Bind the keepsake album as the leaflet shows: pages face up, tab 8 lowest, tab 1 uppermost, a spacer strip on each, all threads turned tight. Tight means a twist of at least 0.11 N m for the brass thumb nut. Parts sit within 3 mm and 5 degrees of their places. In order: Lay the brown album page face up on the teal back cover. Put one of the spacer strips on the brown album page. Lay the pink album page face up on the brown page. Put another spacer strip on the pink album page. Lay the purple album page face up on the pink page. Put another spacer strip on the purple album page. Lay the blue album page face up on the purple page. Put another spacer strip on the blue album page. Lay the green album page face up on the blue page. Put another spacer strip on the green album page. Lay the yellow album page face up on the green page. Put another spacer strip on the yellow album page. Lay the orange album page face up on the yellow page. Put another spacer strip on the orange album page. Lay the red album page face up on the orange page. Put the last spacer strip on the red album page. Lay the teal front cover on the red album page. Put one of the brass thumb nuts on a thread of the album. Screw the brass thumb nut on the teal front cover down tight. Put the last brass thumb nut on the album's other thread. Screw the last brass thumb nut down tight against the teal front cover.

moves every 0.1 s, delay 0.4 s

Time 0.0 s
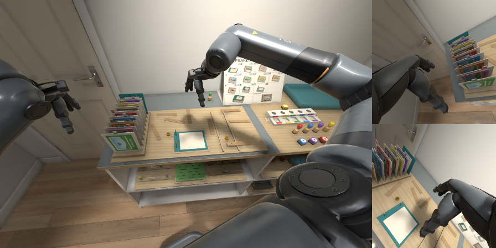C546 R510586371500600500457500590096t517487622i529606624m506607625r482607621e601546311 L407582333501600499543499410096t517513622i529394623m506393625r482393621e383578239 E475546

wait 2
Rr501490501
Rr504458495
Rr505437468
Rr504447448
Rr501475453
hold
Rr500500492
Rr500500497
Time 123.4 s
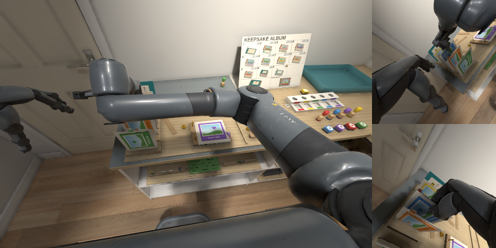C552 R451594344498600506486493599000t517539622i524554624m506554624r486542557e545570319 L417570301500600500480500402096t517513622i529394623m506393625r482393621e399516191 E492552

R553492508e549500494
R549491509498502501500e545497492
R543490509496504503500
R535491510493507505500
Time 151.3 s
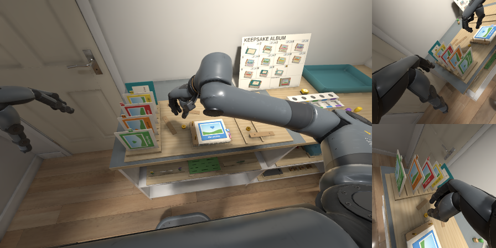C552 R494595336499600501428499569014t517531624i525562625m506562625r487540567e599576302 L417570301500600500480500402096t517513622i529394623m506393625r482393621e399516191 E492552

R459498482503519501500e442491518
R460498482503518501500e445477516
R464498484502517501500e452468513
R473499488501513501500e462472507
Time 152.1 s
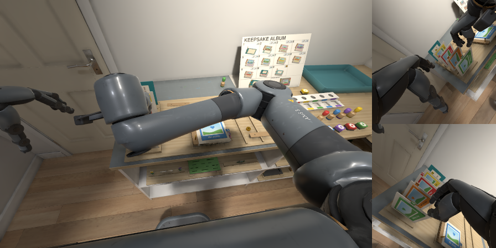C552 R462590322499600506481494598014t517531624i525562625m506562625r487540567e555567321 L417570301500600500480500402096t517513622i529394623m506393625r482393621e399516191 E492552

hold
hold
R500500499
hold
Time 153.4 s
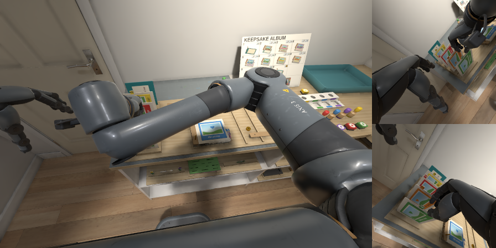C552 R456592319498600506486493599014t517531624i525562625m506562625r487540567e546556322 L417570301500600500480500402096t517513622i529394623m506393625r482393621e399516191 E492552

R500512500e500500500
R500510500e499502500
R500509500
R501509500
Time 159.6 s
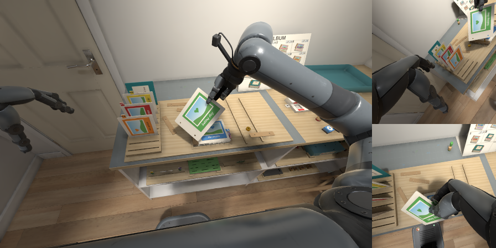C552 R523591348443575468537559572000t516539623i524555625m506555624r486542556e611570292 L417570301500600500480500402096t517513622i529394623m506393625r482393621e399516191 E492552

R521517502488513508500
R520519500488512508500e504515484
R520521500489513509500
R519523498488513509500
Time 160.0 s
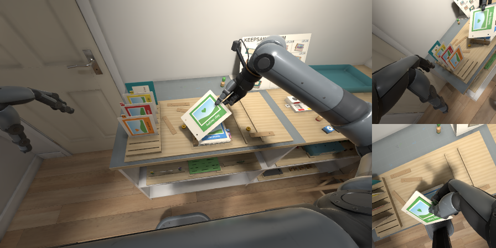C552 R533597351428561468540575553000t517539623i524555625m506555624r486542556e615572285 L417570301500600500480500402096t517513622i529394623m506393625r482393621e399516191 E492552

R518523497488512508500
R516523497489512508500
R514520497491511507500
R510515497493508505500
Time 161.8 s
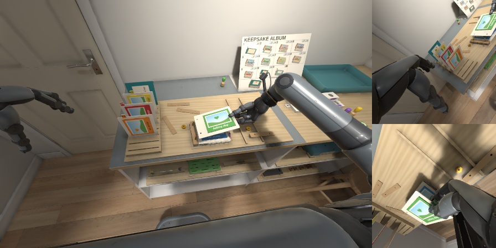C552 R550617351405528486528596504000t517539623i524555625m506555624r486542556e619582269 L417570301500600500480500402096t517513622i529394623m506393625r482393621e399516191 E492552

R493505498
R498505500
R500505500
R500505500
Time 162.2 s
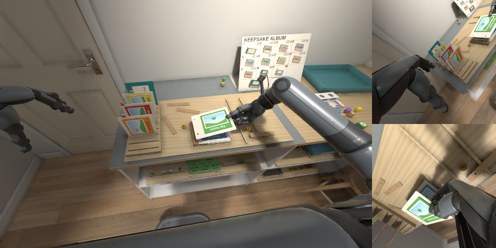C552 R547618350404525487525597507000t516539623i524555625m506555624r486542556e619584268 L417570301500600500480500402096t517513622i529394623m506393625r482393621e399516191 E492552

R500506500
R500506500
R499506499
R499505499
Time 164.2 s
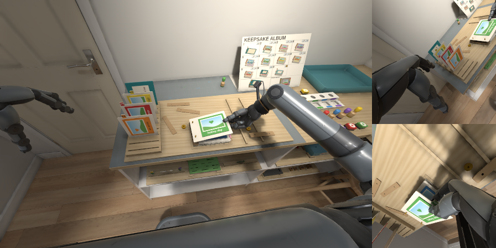C552 R546624350404525487524597508000t516539623i524555625m506555624r486542556e618586267 L417570301500600500480500402096t517513622i529394623m506393625r482393621e399516191 E492552

R499505500
R499503500
hold
hold
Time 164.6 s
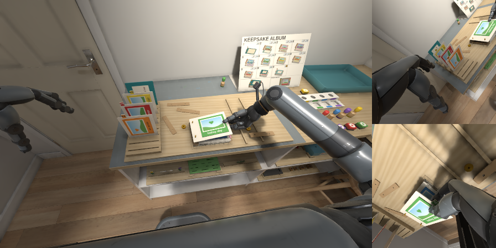C552 R546626350404525487524597508000t516539623i524554625m506555624r486542556e617587267 L417570301500600500480500402096t517513622i529394623m506393625r482393621e399516191 E492552

hold
hold
hold
hold
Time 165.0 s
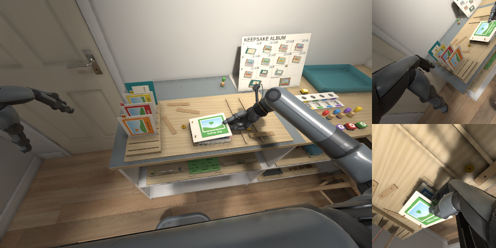C552 R546628350404524487524597508000t516539623i524554625m506555624r486542556e617588267 L417570301500600500480500402096t517513622i529394623m506393625r482393621e399516191 E492552

Rt502514495i499491496m500494497
Rt501500500i500499500m500499500
Rt500499500i500501500m500501500
Rt500498500i500502500m500501500
Rt500499500i500502500m500502500
Rt500498500i500503500m500502500
Rt500494500i501506500m500506500r500499504
Rt501495500m500506500r500498506
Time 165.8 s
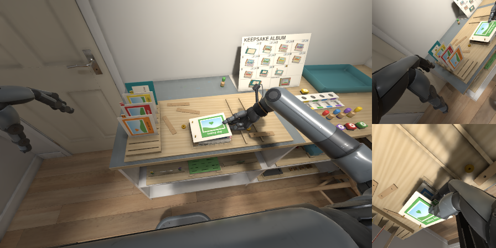C552 R546628350404524487524597508002t516537624i524556625m506556625r486542556e617588267 L417570301500600500480500402096t517513622i529394623m506393625r482393621e399516191 E492552

Rm500503500r500497507
Rr500499506
R500500500500500498500r500500505
R501500500500500496500
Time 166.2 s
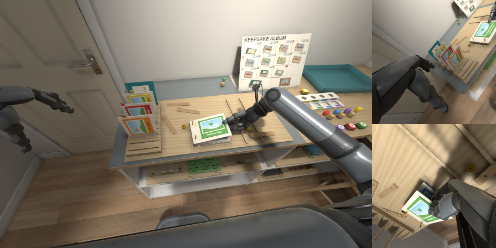C552 R546628350404525487524597508008t516535624i525559625m506559625r487542557e617588267 L417570301500600500480500402096t517513622i529394623m506393625r482393621e399516191 E492552

R501500500500500491500
R502501500500500486500
R502501500501501483500
R503501500501501482500
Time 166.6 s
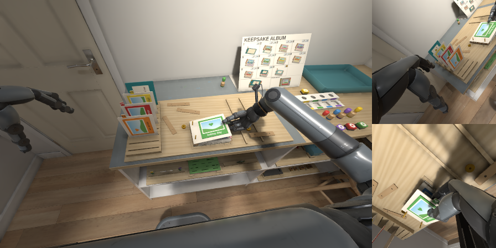C552 R546628350404526487526596508015t517531624i525563625m506562625r487540566e617587268 L417570301500600500480500402096t517513622i529394623m506393625r482393621e399516191 E492552

R507501501500500484500
R512500502501500486500
R515498502501500487500
R516495502501500488500
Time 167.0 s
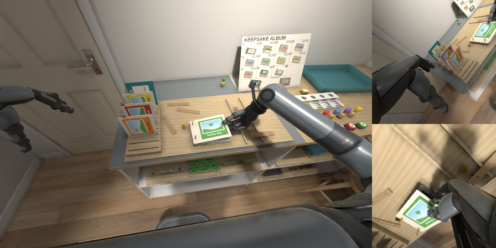C552 R547629350410543488542590508015t517531624i525563625m506562625r487540567e618583270 L417570301500600500480500402096t517513622i529394623m506393625r482393621e399516191 E492552

R514489502502500487500
R510483502503499485500
R501480506503495483500
R489481511504490482500
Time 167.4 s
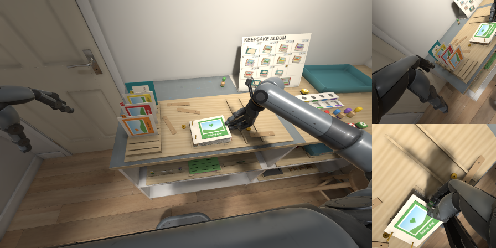C552 R551629351422562489561579509015t517531624i525563625m506562625r487540567e619579273 L417570301500600500480500402096t517513622i529394623m506393625r482393621e399516191 E492552

R478484517506484482500
R468490522506478482500
R462494526507474483500
R459497526509473485500
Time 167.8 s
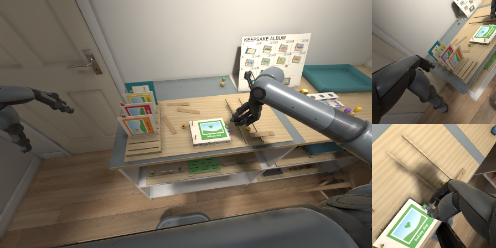C552 R556623352438577490576563514015t517531624i525563625m506562625r487540567e618574278 L417570301500600500480500402096t517513622i529394623m506393625r482393621e399516191 E492552

R459500525511472487500
R459502525512471489500
R460504525512471490500e475497520
R460506525512472491500e477496517
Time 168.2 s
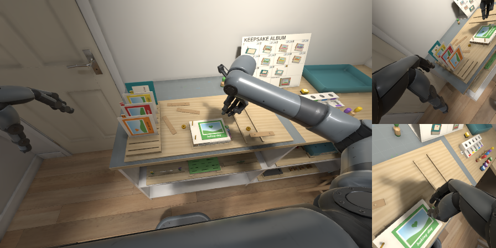C552 R544619361465592483581539543015t517531624i525563625m506562625r487540567e607575295 L417570301500600500480500402096t517513622i529394623m506393625r482393621e399516191 E492552

R461509524510474493500
R463514524508477495500
R466517523505481498500
R469520521503485500500
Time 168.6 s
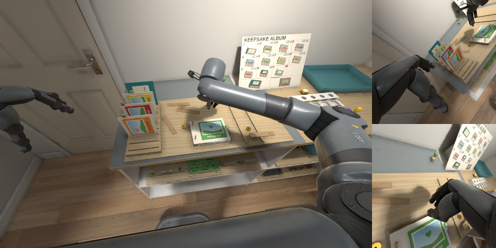C552 R527619372489599489560515579015t517531624i525563625m506562625r487540567e594575306 L417570301500600500480500402096t517513622i529394623m506393625r482393621e399516191 E492552

R475519517501489501500
R482515512500492501500
R490509507
hold
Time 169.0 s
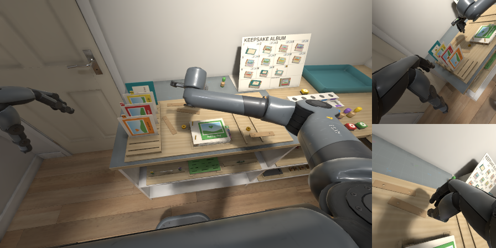C552 R511624383501600499530501595015t517531624i525563625m506562625r487540567e583576312 L417570301500600500480500402096t517513622i529394623m506393625r482393621e399516191 E492552

R500501500501500501500
hold
hold
hold
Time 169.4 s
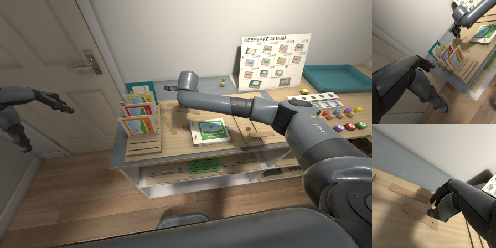C552 R503630388501600500518500598015t517531624i525563625m506562625r487540567e576578314 L417570301500600500480500402096t517513622i529394623m506393625r482393621e399516191 E492552

R500503498t500498500i500501500m500502500
R500506495
R499511492500499501500t500499500
R498513491e503504498
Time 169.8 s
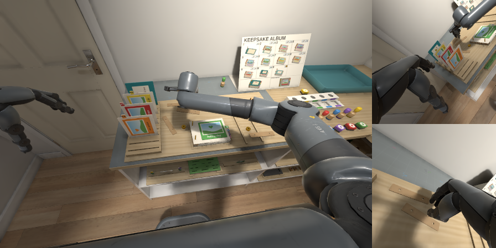C552 R503631388501600501518499598015t517531624i525563625m506562625r487540567e576578314 L417570301500600500480500402096t517513622i529394623m506393625r482393621e399516191 E492552

R498514492
R499512495
R500511498
R500508500
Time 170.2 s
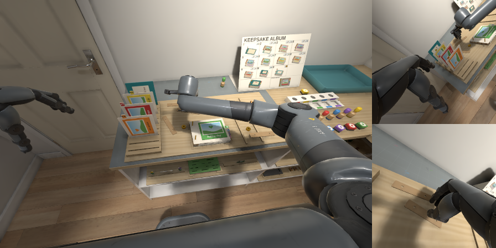C552 R502634386500600501518499598018t517530624i525564625m506564625r487540567e577579313 L417570301500600500480500402096t517513622i529394623m506393625r482393621e399516191 E492552

R500505500
R500504499
hold
Ri500500499
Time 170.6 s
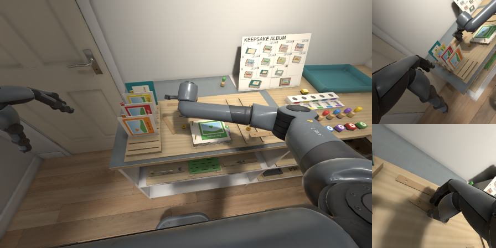C552 R502639384500600501518499598017t517530624i525564625m506564625r487540567e577581312 L417570301500600500480500402096t517513622i529394623m506393625r482393621e399516191 E492552

hold
Rt500499500
hold
hold
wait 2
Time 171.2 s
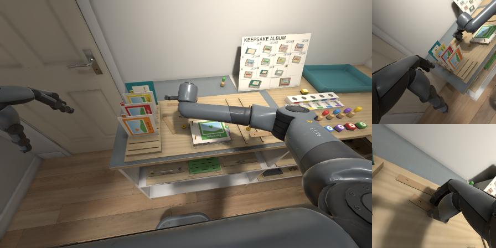C552 R502639384499600501518499598017t517530624i525564624m506564625r487540567e577581312 L417570301500600500480500402096t517513622i529394623m506393625r482393621e399516191 E492552

hold
hold
Rt501498501
hold
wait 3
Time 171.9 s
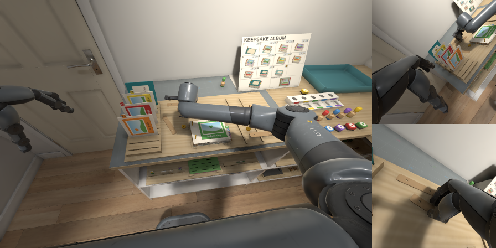C552 R502639384499600501518499598017t517530623i525564624m506564625r487540567e577581312 L417570301500600500480500402096t517513622i529394623m506393625r482393621e399516191 E492552

hold
hold
hold
hold
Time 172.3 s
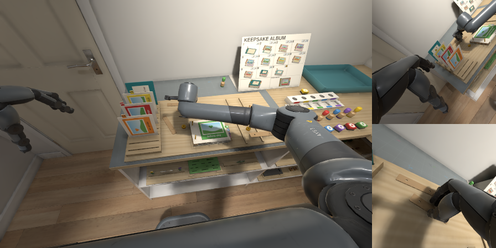C552 R502639384499600501518499598017t517530624i525564624m506564625r487540567e577581312 L417570301500600500480500402096t517513622i529394623m506393625r482393621e399516191 E492552

Rt500497500
Rt500504500i500496500m500494500
Rt500505500
Rt500504500m500494499
Rt500505500i500496501
Rt500506499i500496500m500499499
Ri500495500
Rt501508499i499493499
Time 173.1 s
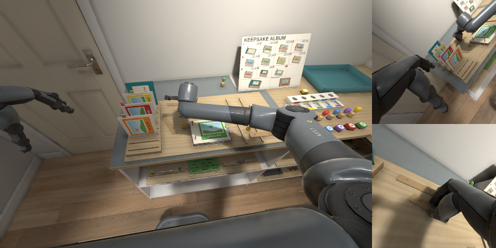C552 R502639384499600501517499598013t516531624i525561624m506560625r487540567e577581312 L417570301500600500480500402096t517513622i529394623m506393625r482393621e399516192 E492552

hold
Rt501504499i500498499m500499500
Rt501507497i500498498m500497499r500500499
Rt502511496i500496498m500496498r500500497
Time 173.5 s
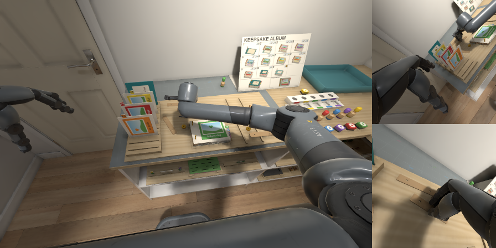C552 R502639384499600501517499598008t516534624i524557625m506559624r487540567e577581313 L417570301500600500480500402096t517513622i529394623m506393625r482393621e399516192 E492552

Rt502512496m500495498
Rr500500497
Rr500500497
R501503500r500500497
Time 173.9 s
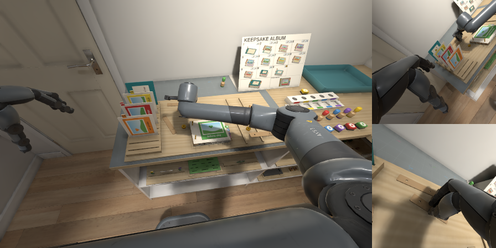C552 R502639384499600501518499598007t516534624i524555625m506559625r487540566e577581313 L417570301500600500480500402096t517513622i529394623m506393625r482393621e399516192 E492552

R501501500
R501497500r500500497
R501491500
R500488500
